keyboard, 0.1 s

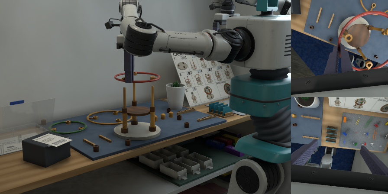R 379 248 1894, 0 100 0, 78 0 63, 128. L -58 302 1453, 0 100 0, 32 0 95, 8. Base. Camera 552, 0 25 97, 100 0 0

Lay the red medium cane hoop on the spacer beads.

L> f3 x8
